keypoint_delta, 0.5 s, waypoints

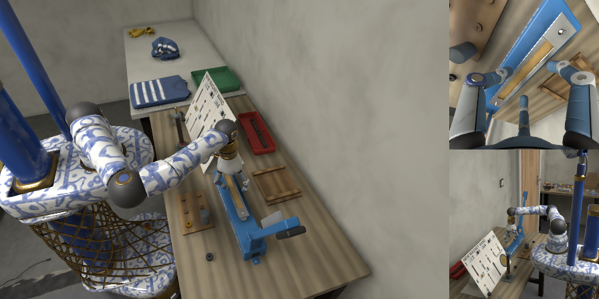R 9 767 623, 7 100 0, 91 -6 42, 72, tips 0 -30 147, 44 25 147, -44 25 147. Base. Camera 1642, -2 69 72, 100 2 0

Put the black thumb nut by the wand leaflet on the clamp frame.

R429482547557496480430506518t500505500i481489500m520489500 B500500500
